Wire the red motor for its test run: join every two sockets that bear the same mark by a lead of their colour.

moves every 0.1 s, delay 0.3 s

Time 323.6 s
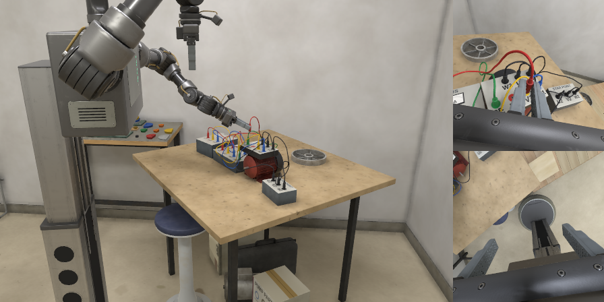C520 R475534541500600500510500401110e483456478 L530614643588547497497500400010e427543678

hold
hold
L508500509
L514503518
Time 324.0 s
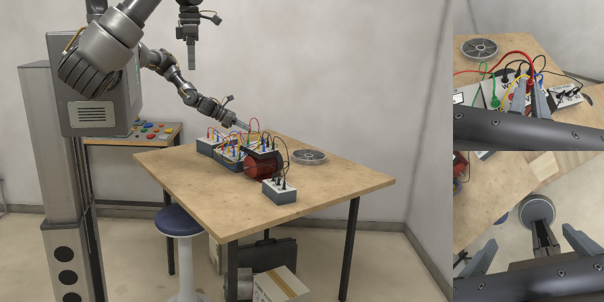C520 R475534541500600500510500401110e483456478 L529614643588547498497500400010e428544677

L514513518
L508525510
L503531504
L501528501
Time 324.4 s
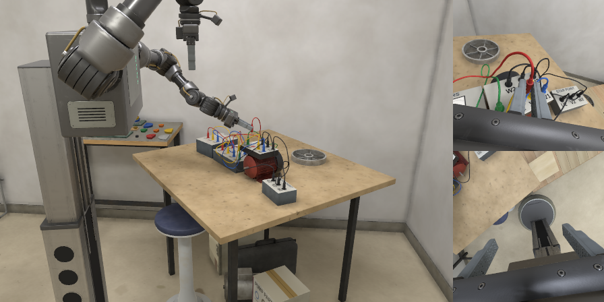C520 R475534541500600500510500401110e483456478 L533615647588547497497500400010e429544677

L499521500
L499514499
L500509500
L501507499
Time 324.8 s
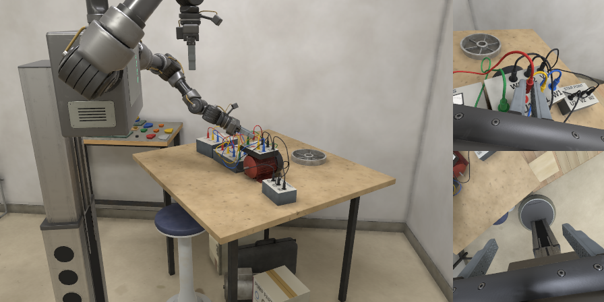C520 R475534541500600500511500401110e483456478 L534626649588547497497500400010e433549675

L502506500
L502506499
L501508500
L500513499
